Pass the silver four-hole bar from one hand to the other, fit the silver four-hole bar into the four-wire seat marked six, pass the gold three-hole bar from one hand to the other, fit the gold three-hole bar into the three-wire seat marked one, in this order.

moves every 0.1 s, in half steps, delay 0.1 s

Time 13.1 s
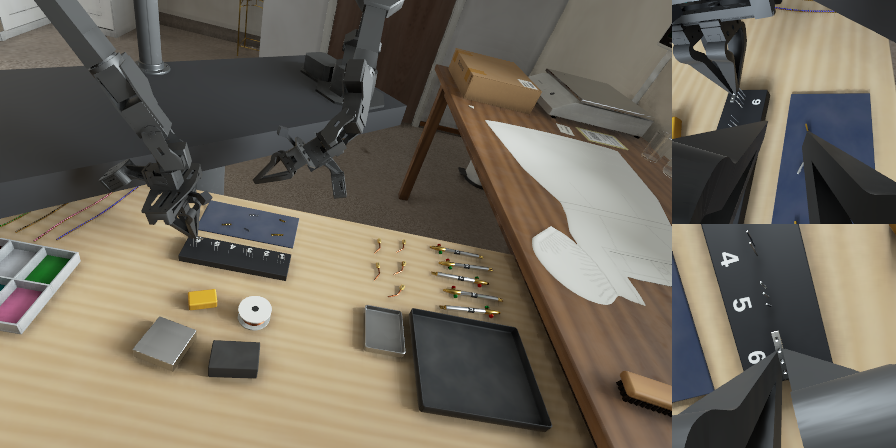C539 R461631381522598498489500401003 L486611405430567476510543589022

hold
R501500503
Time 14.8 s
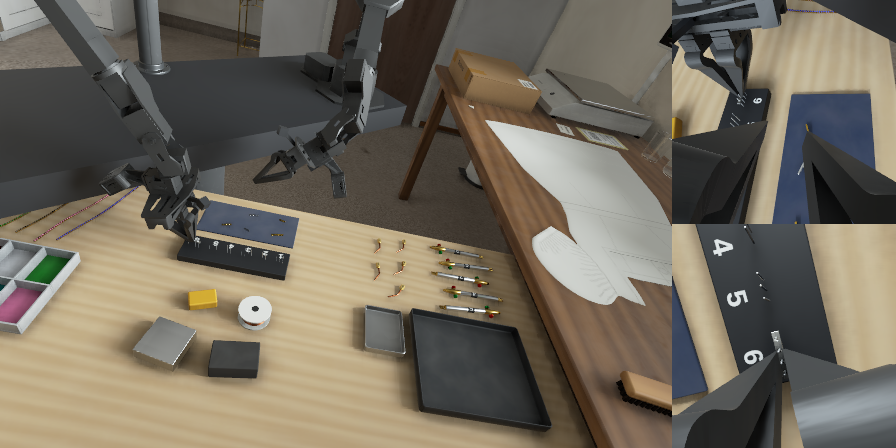C539 R460633382520598498489500401003 L485611405430567476510544589022

R519506495
hold
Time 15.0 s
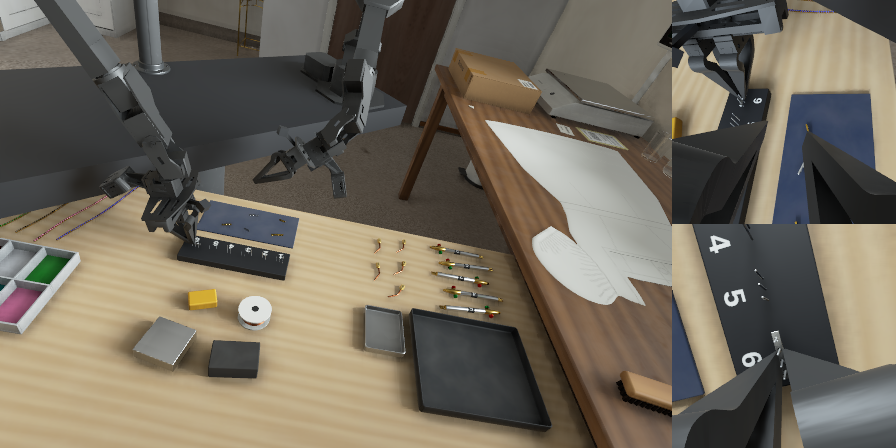C539 R460635382520598498489501401003 L485611405430567476510544589022

hold
R517494496
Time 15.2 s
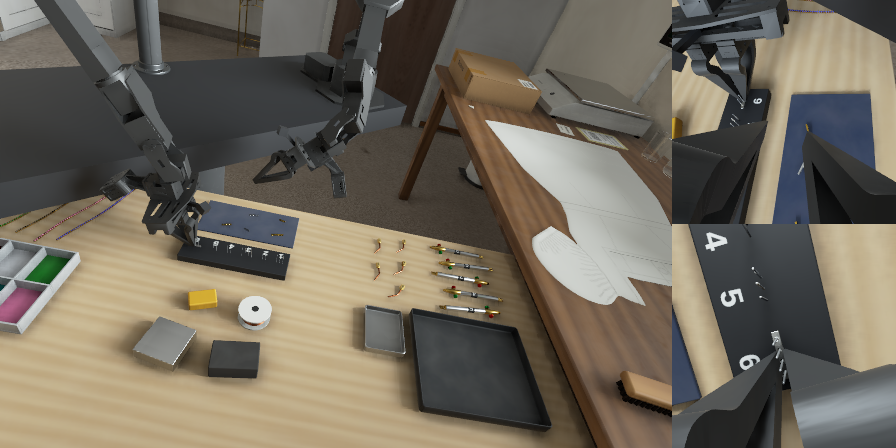C539 R460636382520598498489501401003 L485611405430567476510544589022

hold
R511486500500500496500
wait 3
R511486500500500496511
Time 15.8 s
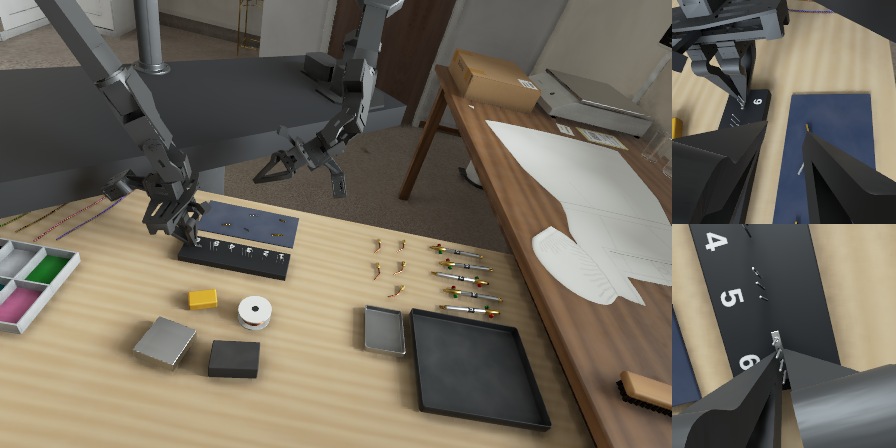C539 R460636382521598498489501401003 L485611405430567476510544589022

hold
hold
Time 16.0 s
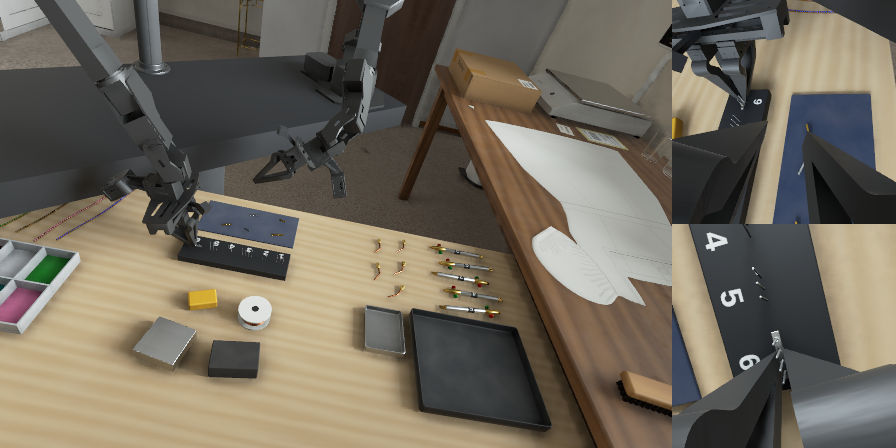C539 R460636381521598498489500401014 L485611405430567476510544589022

hold
L492458486492500503506
R511478500 L494466487493500502500
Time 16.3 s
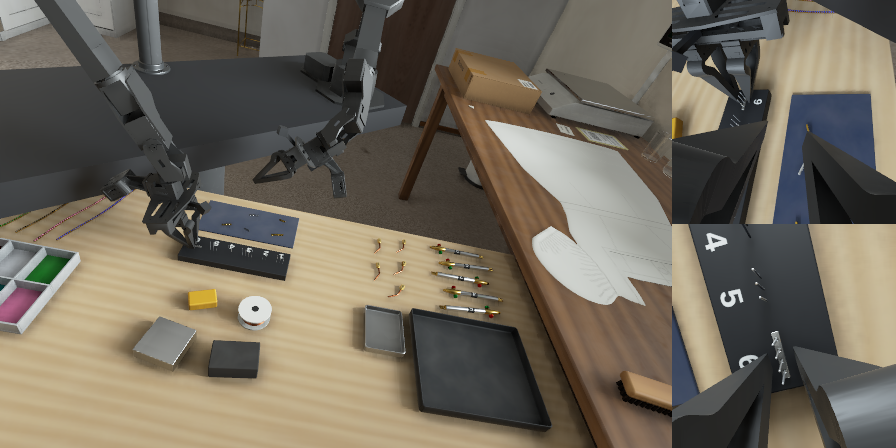C539 R460636381521598498489500401014 L485611405430567476511544589022

R509464499 L495478490497500501500
R507444498 L487490489503500499500
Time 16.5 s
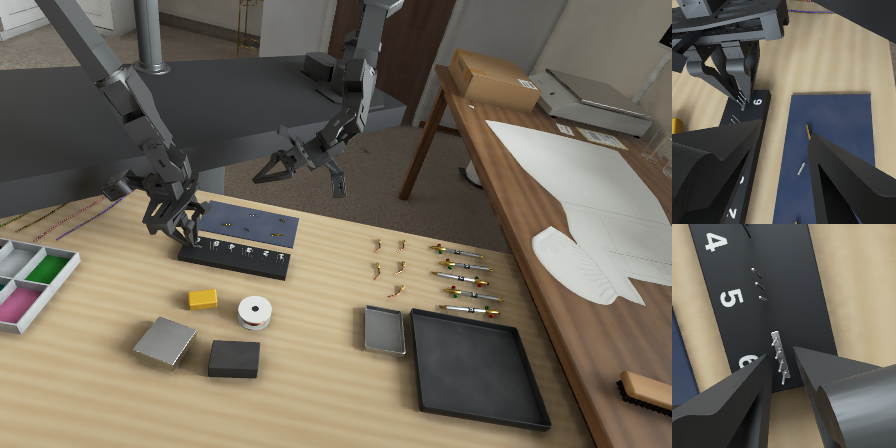C539 R460636381521598498489500401014 L485610405430567476510543589028

R509422499502502494508 L477500487511498494500
R514416501508514497500 L463516485520494486500
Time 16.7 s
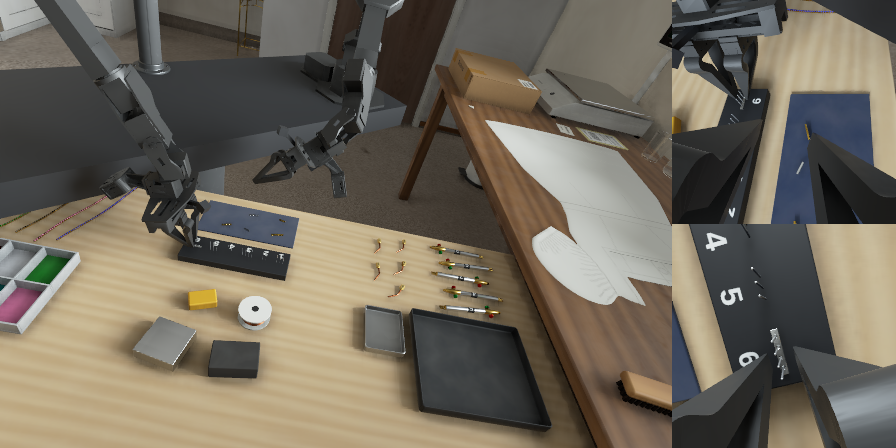C539 R460634381520598498489500401014 L486611405430567476510542590028

R523418501517532500500 L451524487529490481500
R531420497528550505500 L449528487531486476500
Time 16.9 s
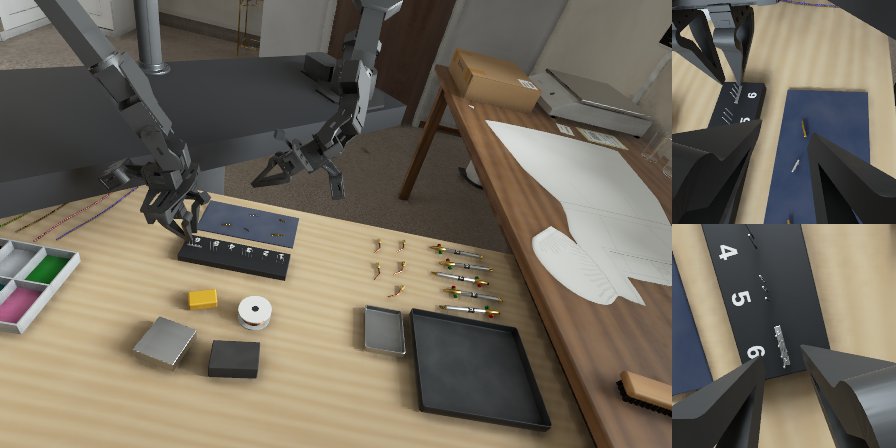C539 R460629382520598499488501401022 L484613405433571479509536593028

R542416493538564506500 L453528488529482470500
R547410489546568507500 L460526487526478467500
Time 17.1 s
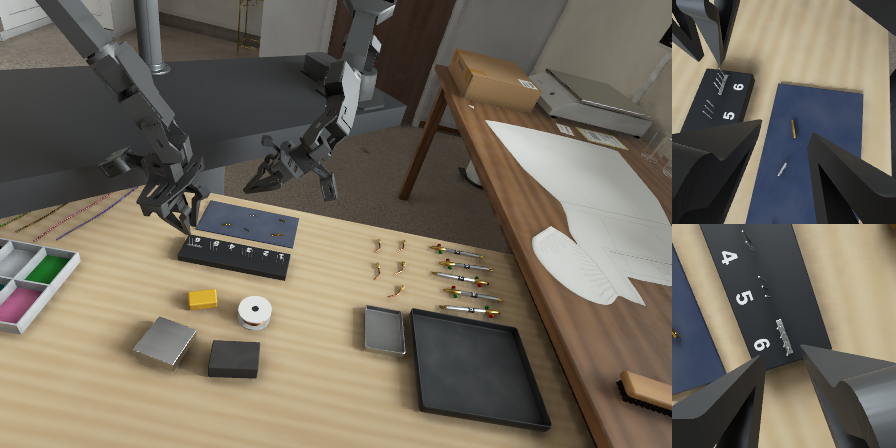C539 R460625382516599502477506403022 L481617405438577484506525597028

R552406484553570508500 L465524484520472465500
R555408481557568509500 L468522483516468463500
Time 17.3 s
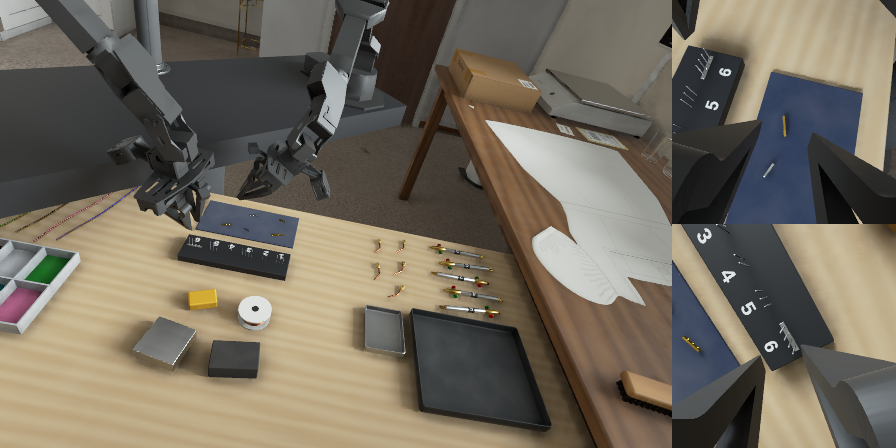C539 R462621382513599511459515410022 L478620405446583488501515599028

R556414477559566508500 L472520483510466463500
R554422476554556506500 L478512485506470468500
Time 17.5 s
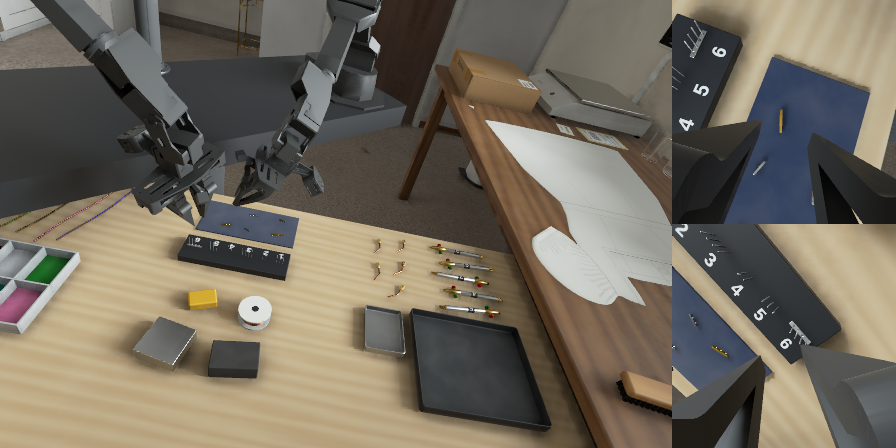C539 R464616381511597523442525422022 L476624404456589490493507599028

R549436480546542503500 L483504489501476475500
R537454487530526501500 L489494489498484484500
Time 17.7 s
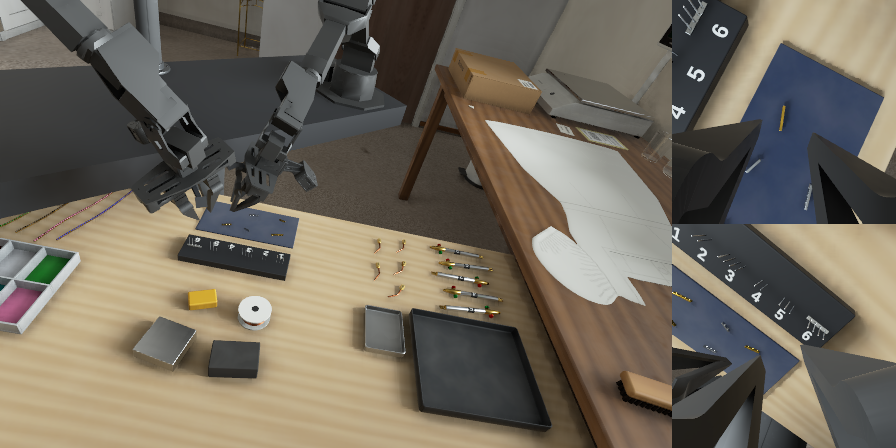C539 R468610379513593535430534438022 L474627404466594490483504599028

R527466491518514498500
hold
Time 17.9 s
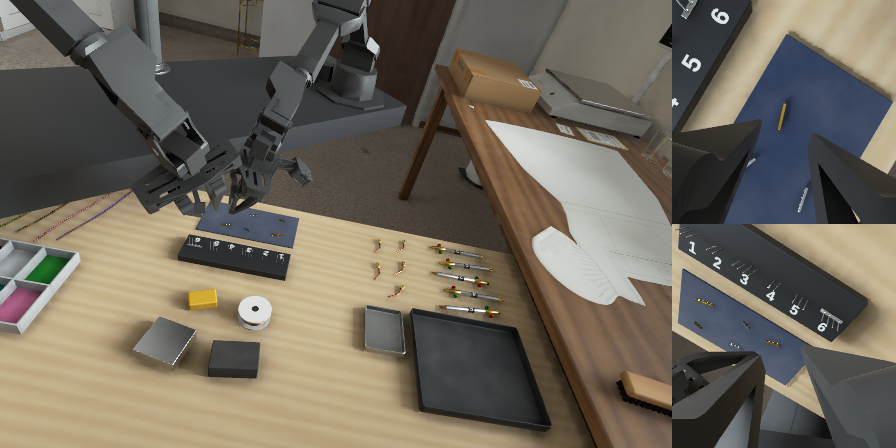C539 R470607378515589543424539448022 L474629405472596490478504597028

hold
L492494482
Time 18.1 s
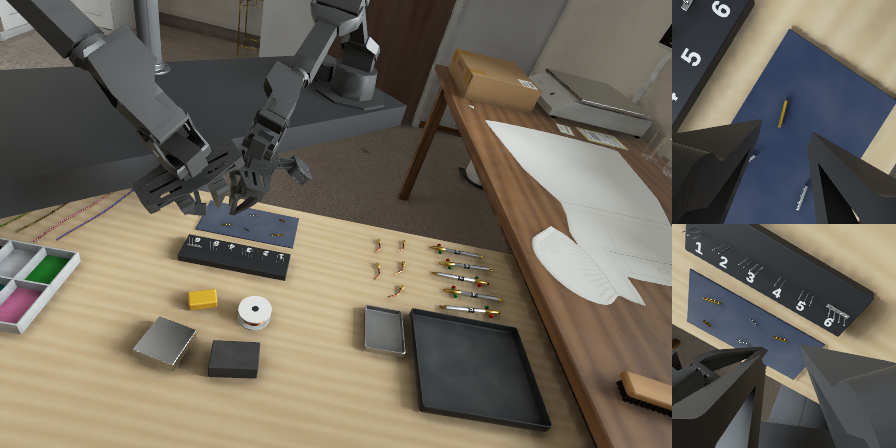C539 R471606378516588546423540450022 L474629405474596490477504597028

R513486494 L492506477492500503487
L492520477
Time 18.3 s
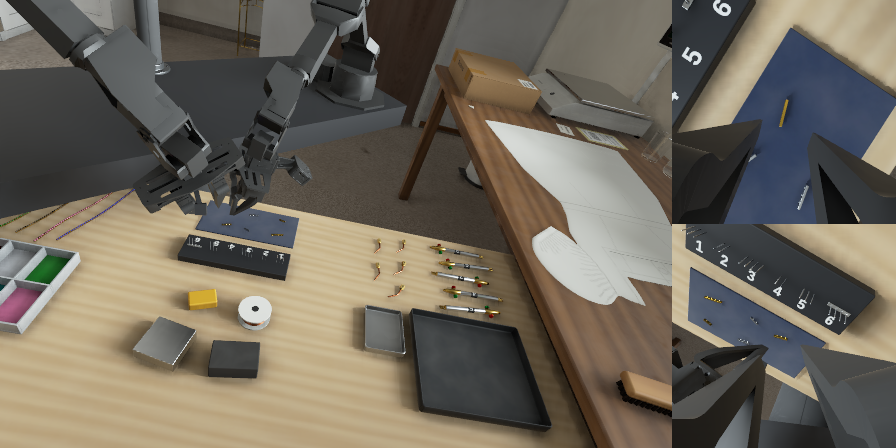C539 R471606378515587546423540450022 L474629404474596489477505597028

L491524479
L491518484495500502500
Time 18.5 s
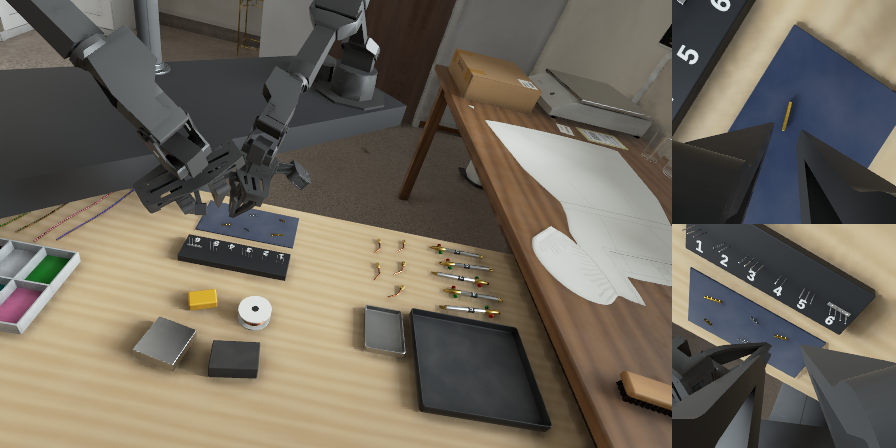C539 R471606378515587546423540451022 L474632404474596489477505597015

L494510487
L494502489497500503500
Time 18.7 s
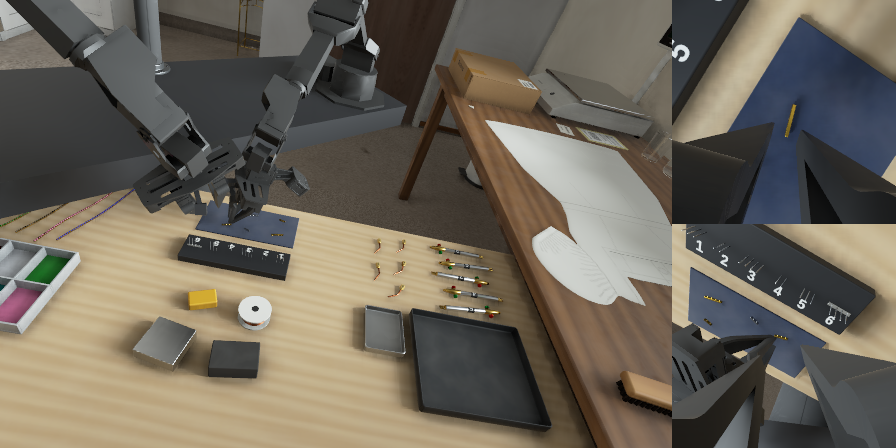C539 R471606378515587546423540451022 L474636404474596489477505597015

L494496487
L494490487
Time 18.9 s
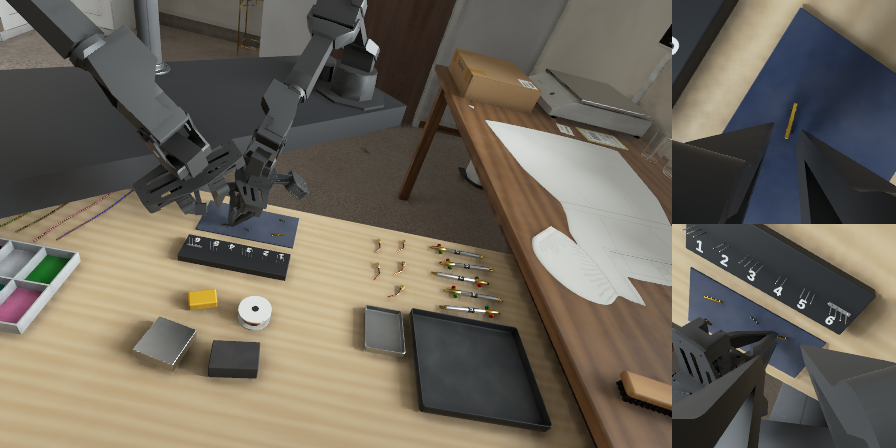C539 R471606378516587546423540451022 L474638404474596489477504597015

L495486485495500502500
hold
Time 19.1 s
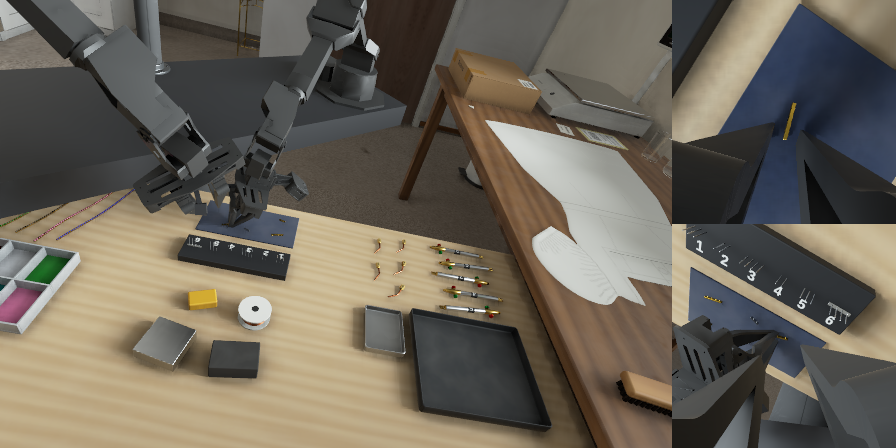C539 R471606378516587546423540451022 L474638404474596490477504597014

hold
L493478484
L494470483493500502493
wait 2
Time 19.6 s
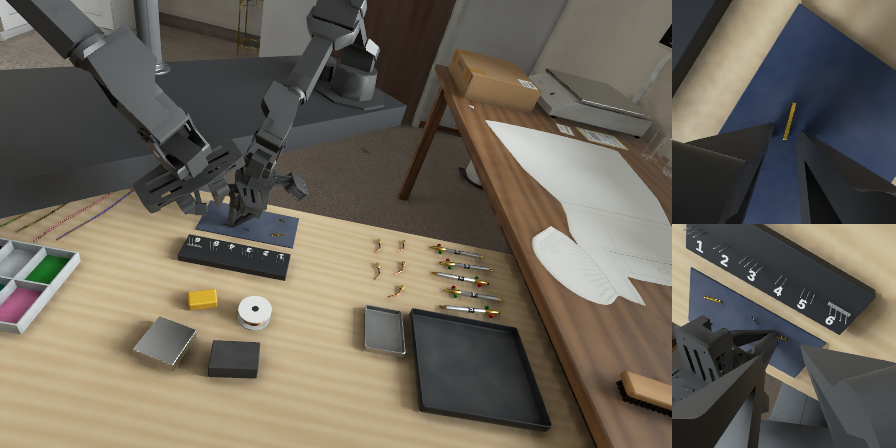C539 R471606378516587546423540451022 L474638404474596490477504597006

hold
L492468482492498503495
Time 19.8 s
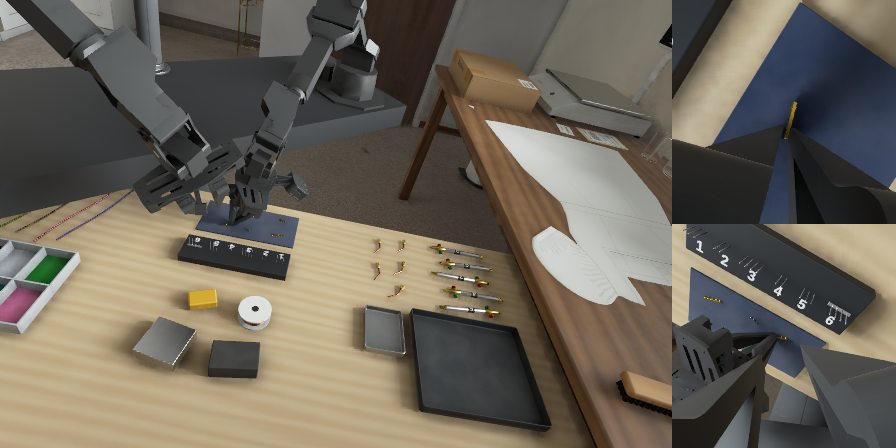C539 R471606378516587546423540451022 L474638404474596490477504597004

hold
L494466483
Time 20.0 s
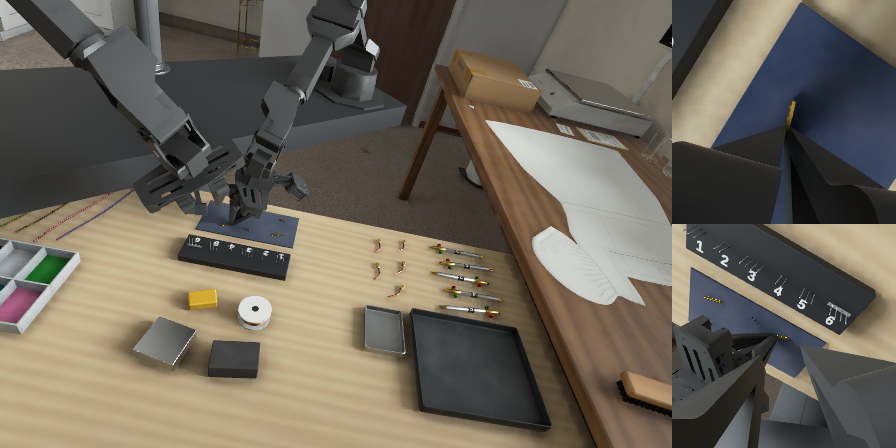C539 R471606378516587546423540451022 L474638404474596490477504597001

R513486494 L498450484493502508500
R515486495 L502434484491508512500
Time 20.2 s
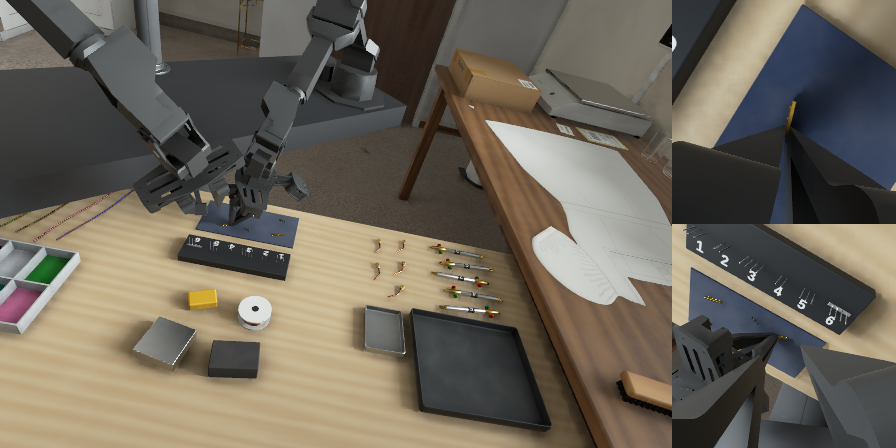C539 R471606378516587546423540451022 L474638404474596489477505597002

L510418480486522525500
L519408473480534535500
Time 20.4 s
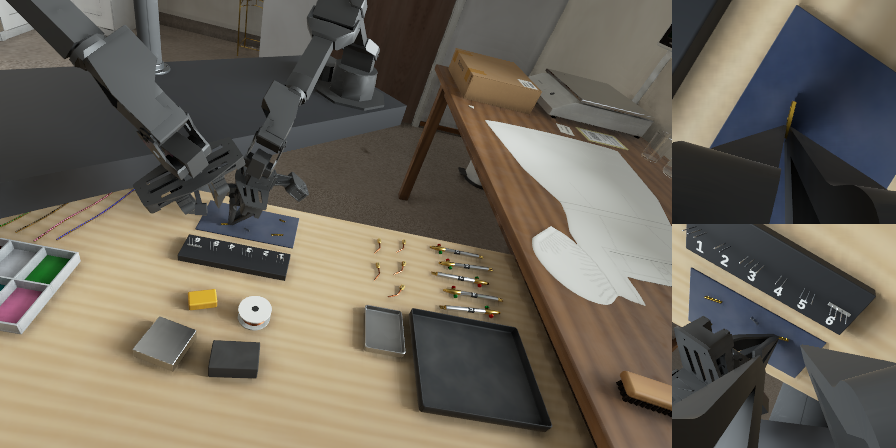C539 R471606378516587546423540451022 L474638405473596490479504598002

R515484495 L530410473474538544500
R518484498498502493500 L538414474471536547500
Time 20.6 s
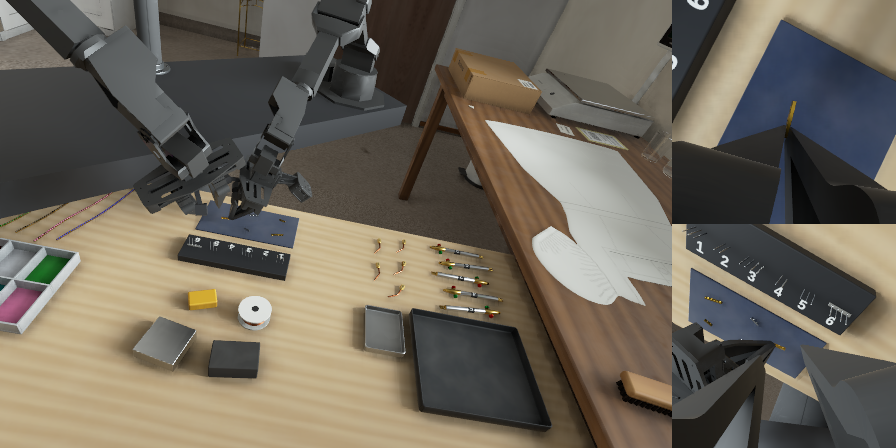C539 R471606378516587546423540451022 L475634405465593491489506599002

R533480509497498490500 L544416476464532548500
R552476520497492486500 L546416477458528548500
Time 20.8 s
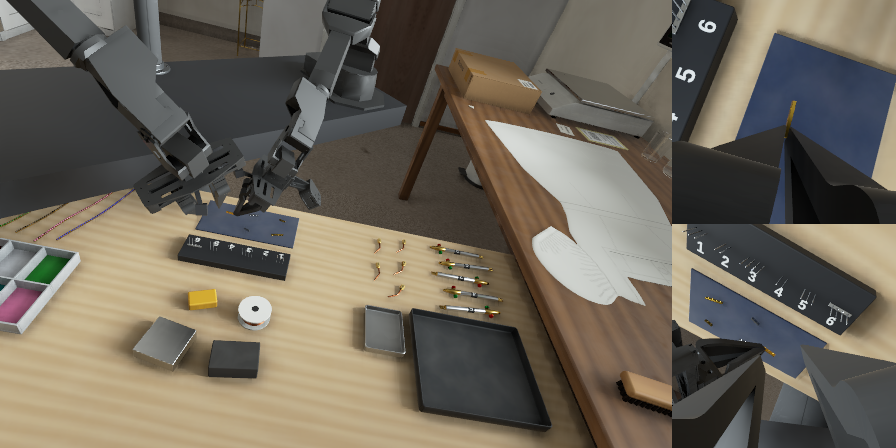C539 R471606378516587546423540451022 L478631404453588491500511599002

R578470537497488480500 L550418477452522546500
R595466548497484475500 L557418475445514541500
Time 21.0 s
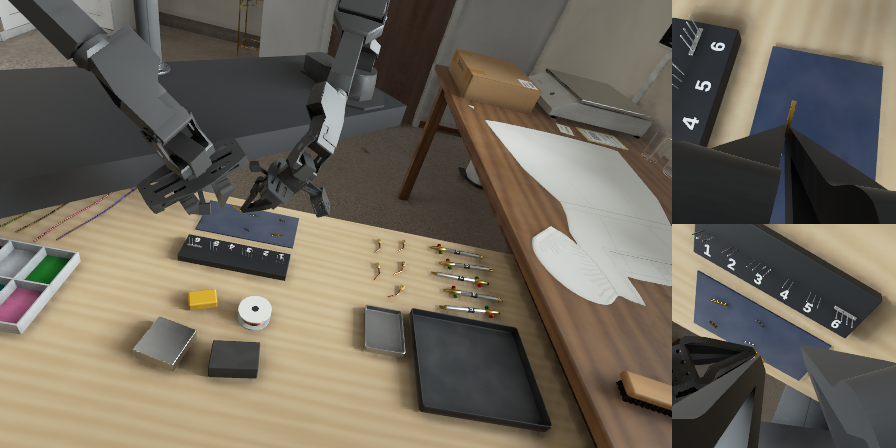C539 R473606378517587546424541450022 L481627403441580488509521597002

R607464557496482473500 L564420474440506537500
R611466561496482473500 L569420471434500530500
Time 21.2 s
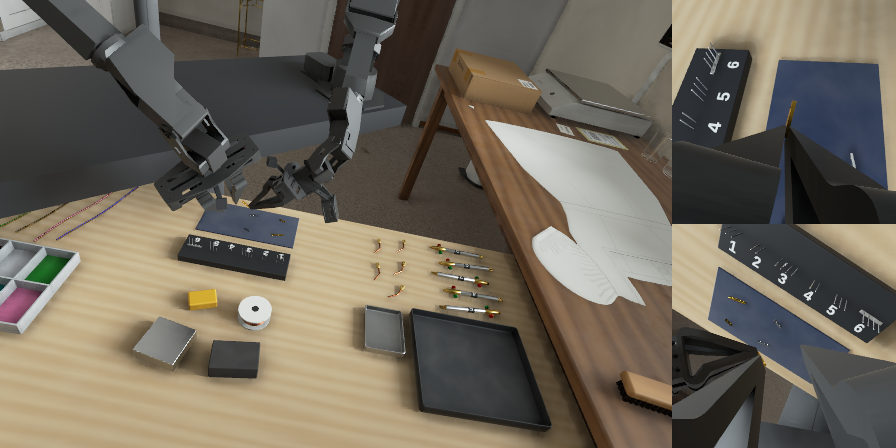C539 R479605381519587546428544447022 L485624403432571483512534593002

R613476568498482473500 L574420469431494522500
R608486570497482475500 L578422466430488515500
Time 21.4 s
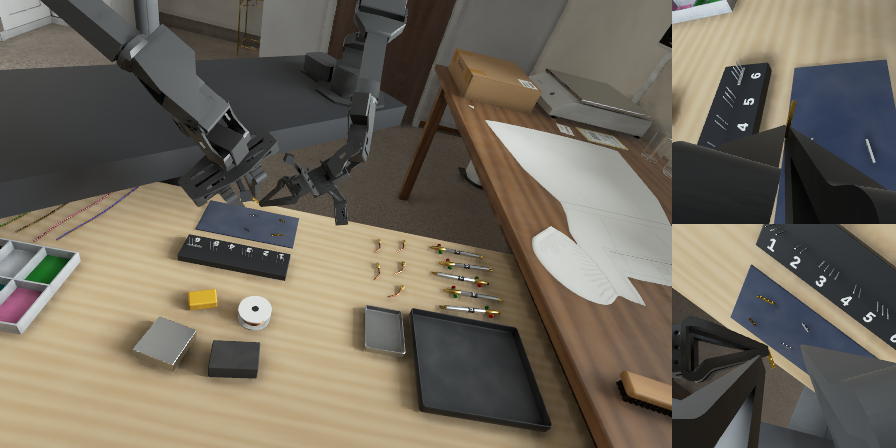C539 R487603385522586546433548443022 L490621402426562474511550586002

R585498563499484480500 L573428468437484508500
R561502552499488487500 L560436472449484504500
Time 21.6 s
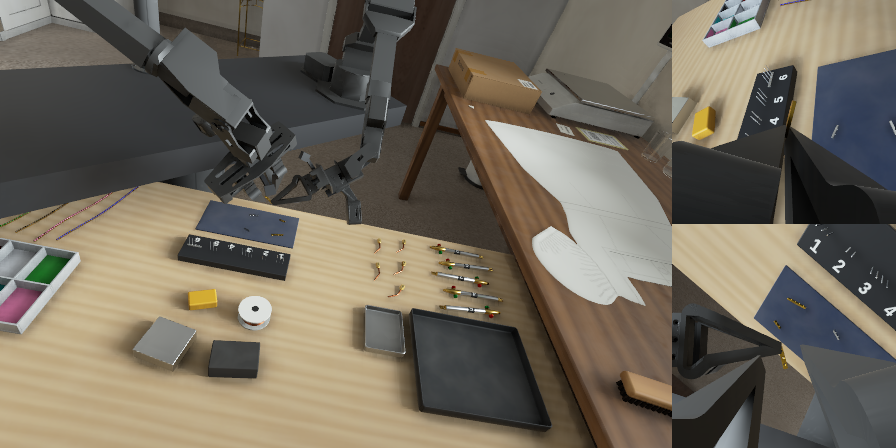C539 R495604390525585546438551440022 L496618400423553463508565576002

R538498534 L540446479467488502500
hold
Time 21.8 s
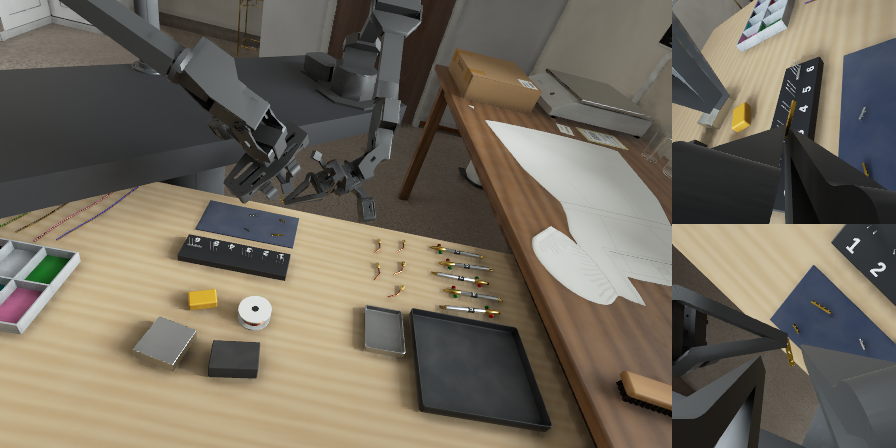C539 R499605395525585547442552437022 L502616399425546453505575566002

R518482509500498494500
hold
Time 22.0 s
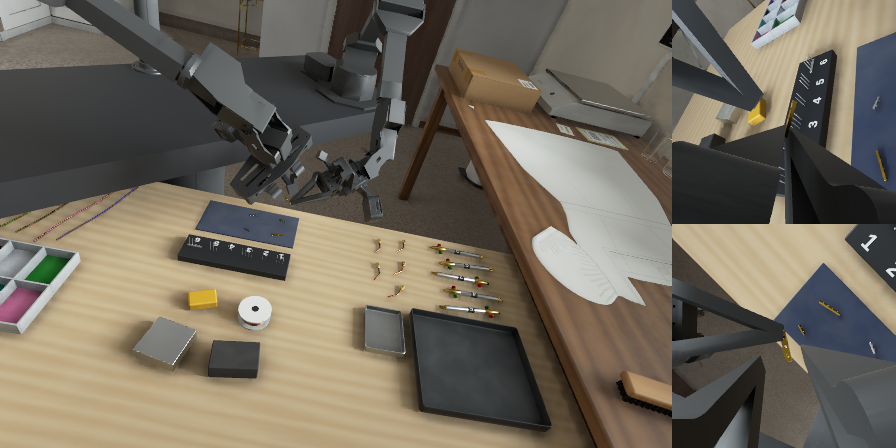C539 R500607397525585547443552436022 L504615398426544449503578563002

hold
R512486509503500497500 L503466488
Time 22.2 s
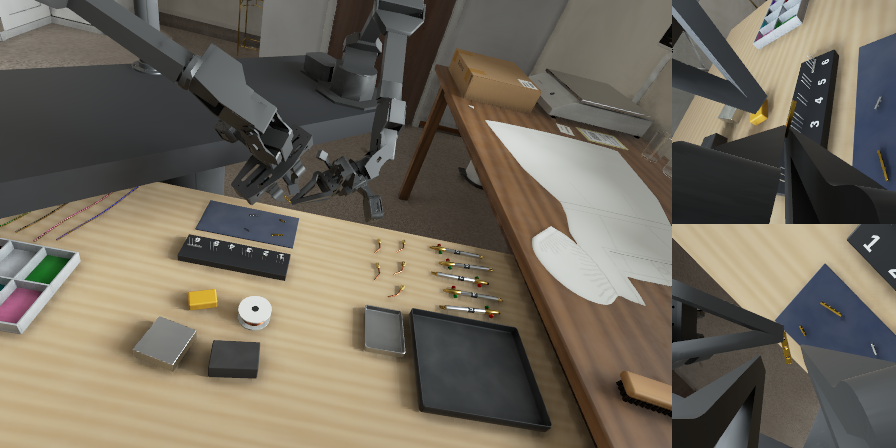C539 R501607397525585547443552436022 L504615398426543449502578563002

R509492514505500498500 L500470489
R510498519507500498500 L498472489
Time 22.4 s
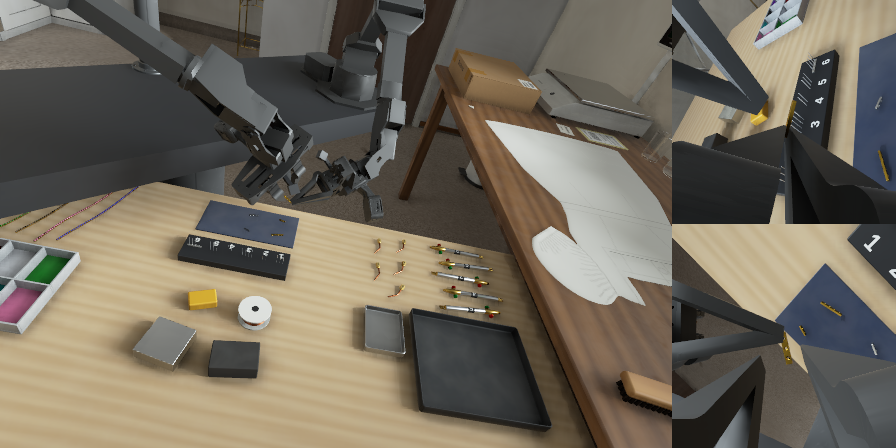C539 R501607397524585547443552437022 L504615398426543449502578562002

R512498520506500496495 L498472489493500502500
R514494520 L497474490
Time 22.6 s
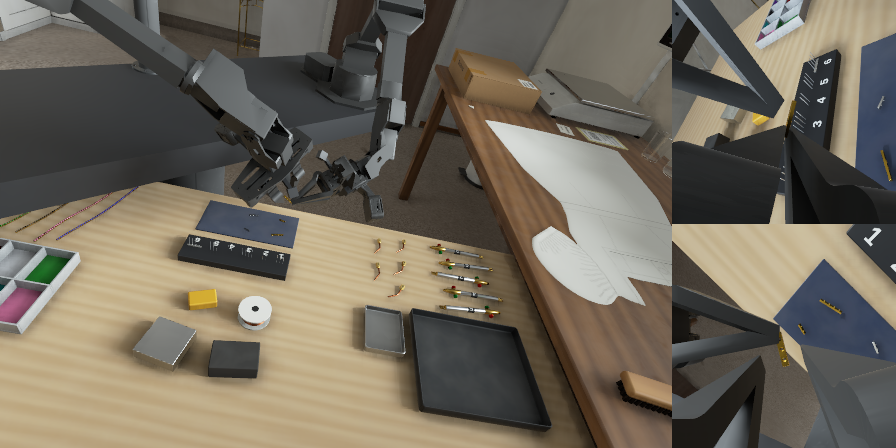C539 R501609398524584549442552438020 L504615398426543448502579562002

R515490517
R514486514500500494500
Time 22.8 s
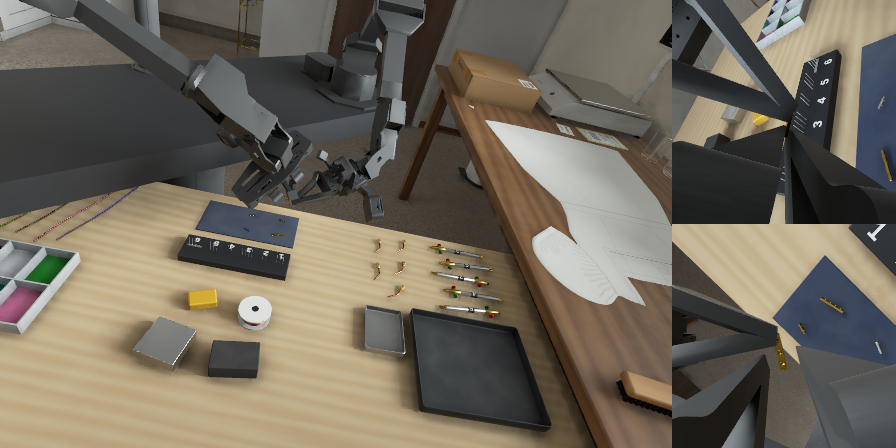C539 R501610399524584549442553438017 L504615398426543448502579562002

hold
R512480507
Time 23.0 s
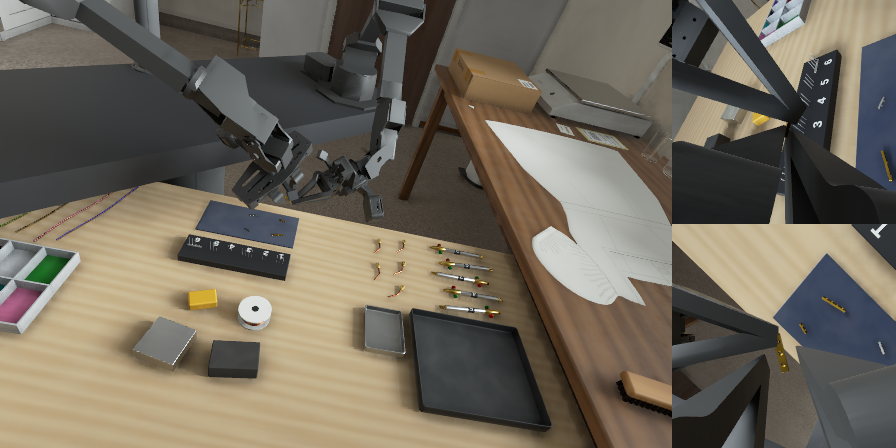C539 R501611399524584549442553438017 L504615398426543448502579562002

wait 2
R511472504497500497500
R512466503493498495500
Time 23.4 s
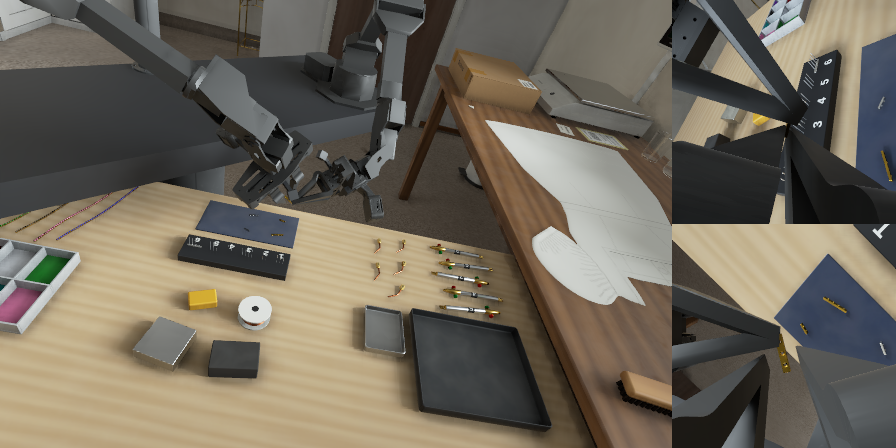C539 R501611399524584549442553438017 L504615398426543448502579562002

R514456501490498494500
R516448502490496492500
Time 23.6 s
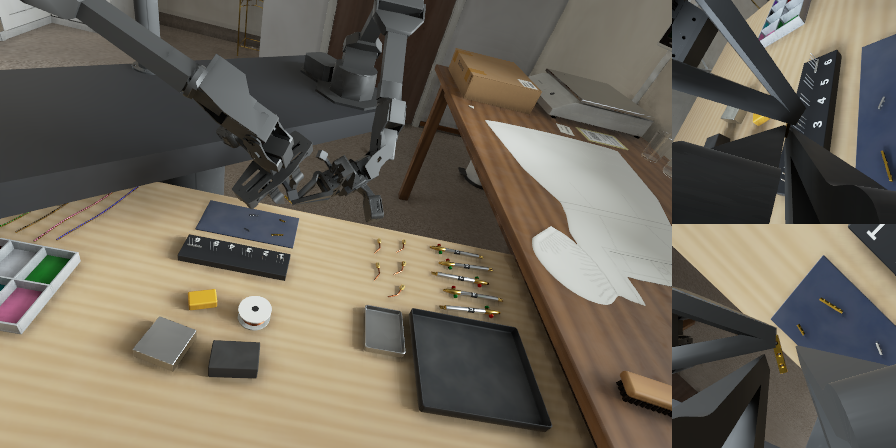C539 R501611399523585548441551437017 L504615398426543448502579562002

R518444503492498493500
R517444505495498491500
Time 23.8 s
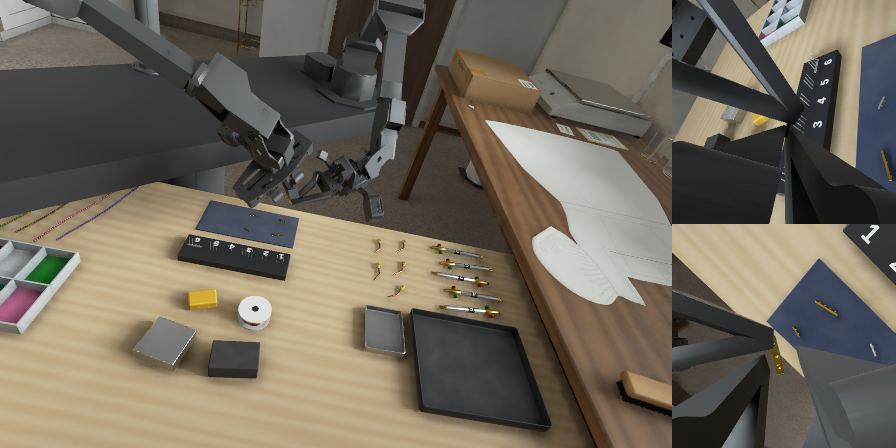C539 R500611398522586545441549435017 L504615398426543448502579562002

hold
R519448507498498489500
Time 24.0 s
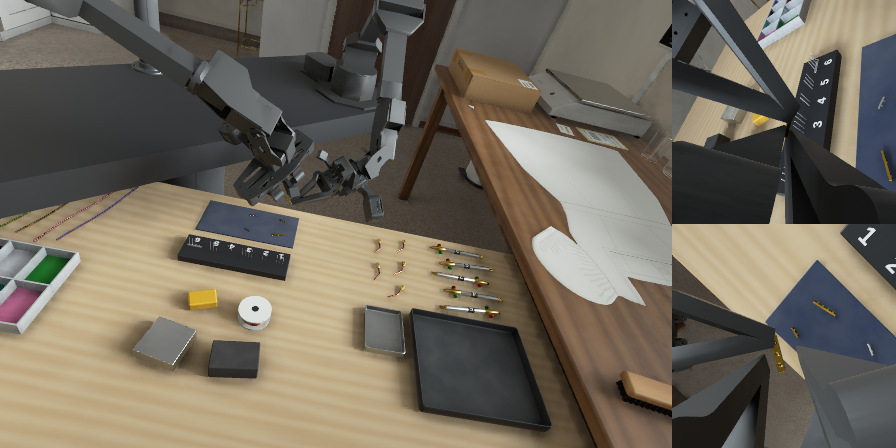C539 R500610398521587544441547435017 L504615398426543448502579562002

hold
hold
R516456504500500489483
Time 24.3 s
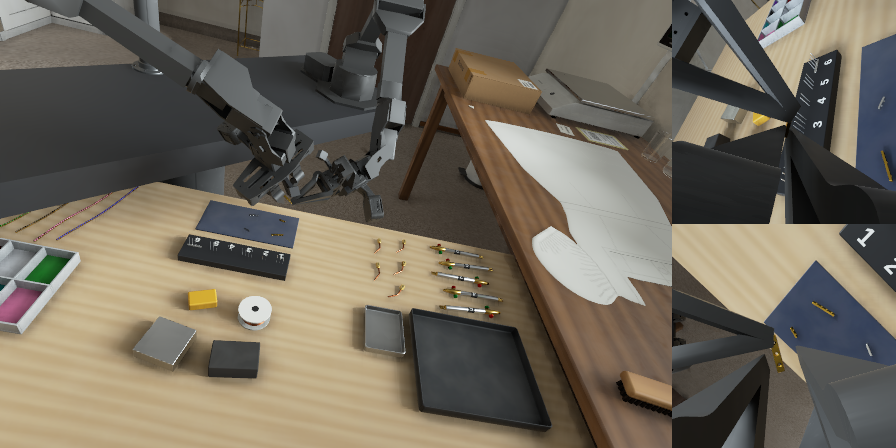C539 R500610398520588544441547434017 L504615398426543448502579562002

R513464501501500492500
R511468498
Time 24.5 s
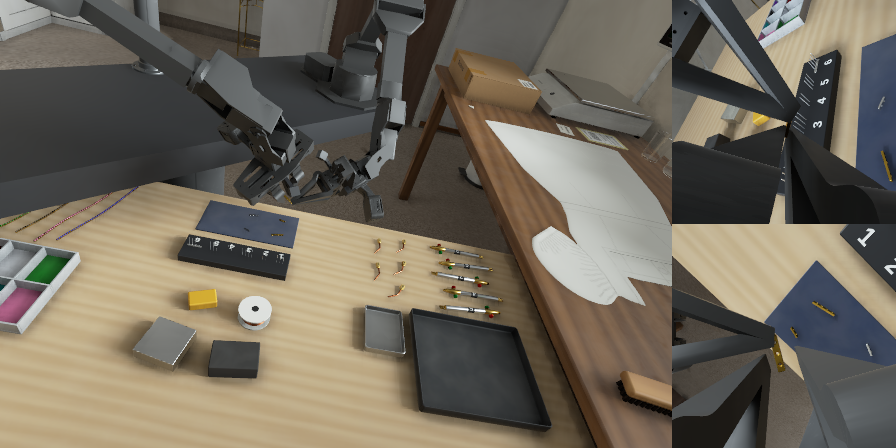C539 R500610399521587544441547434004 L504615398426543448502579562002

hold
hold
hold
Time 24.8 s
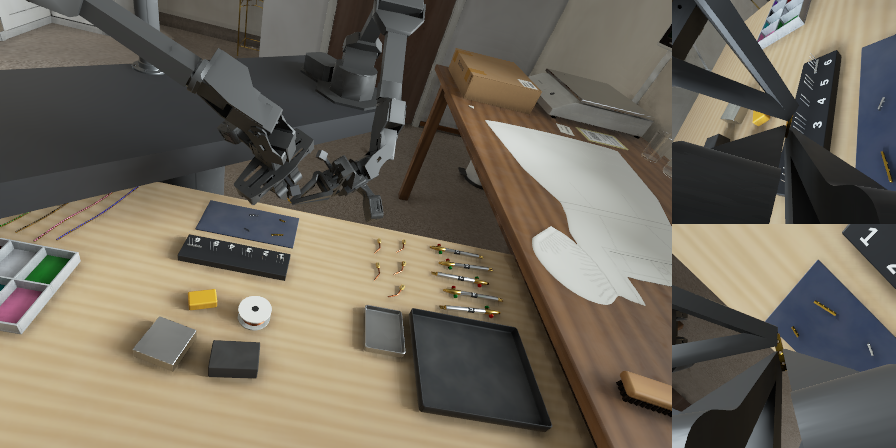C539 R500610399521587544442547434003 L504615398426543448502579562002

hold
L499474491494500500520
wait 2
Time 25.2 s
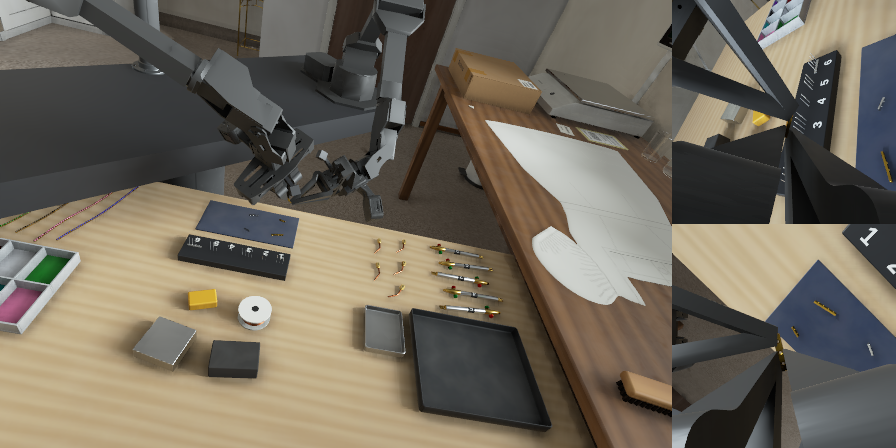C539 R500610399521587544442547434003 L504615398426543448502579562011

hold
R509466499497498492500 L509468495
R507462503492494488500 L523456502491500501500
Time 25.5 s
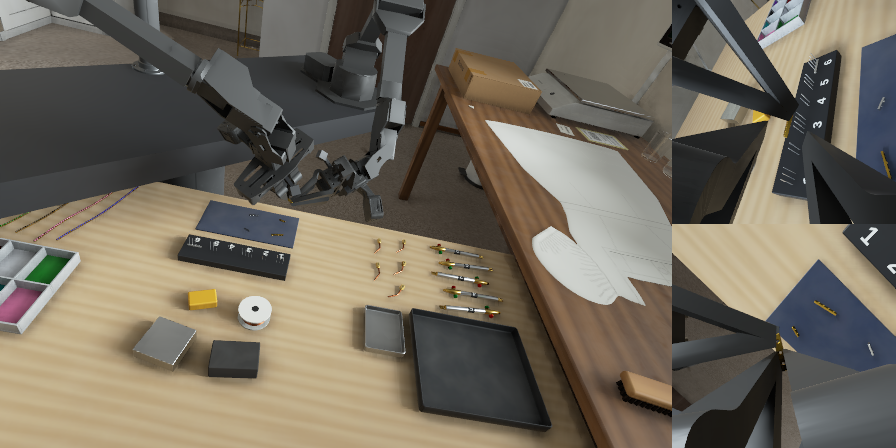C539 R500610399521587544442547434003 L504615398426543448502579562022

R503462497479484483500 L542444514493496502500
R501466486462472477500 L563432527496490500500
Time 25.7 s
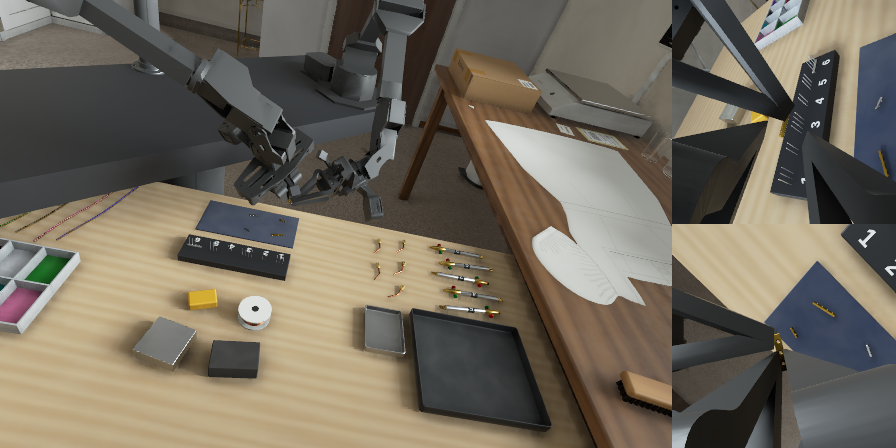C539 R500611398521588543442546433003 L504615399426543449502578562022

R502476468447464471500 L574428542499482502540
R507494445438458471500 L575430560502478501540
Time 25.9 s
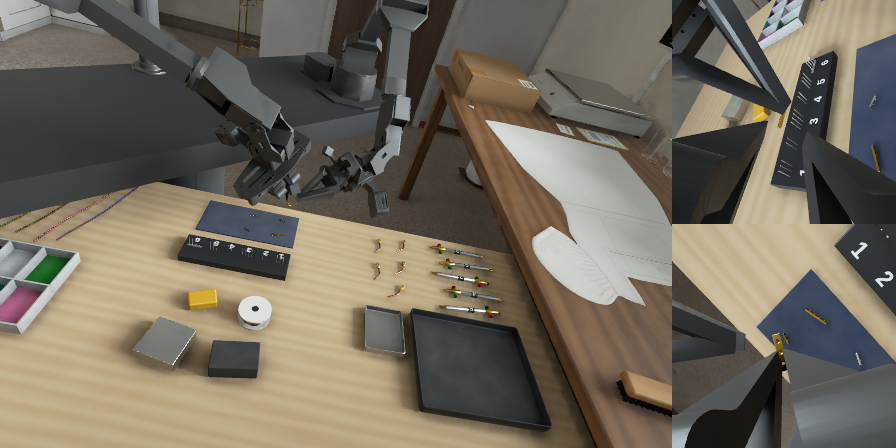C539 R500611397521590537447542426003 L508612401426543448501578563022

R511520429435456474500 L565434564504478501540
R514546422437452480500 L553442557504480501514
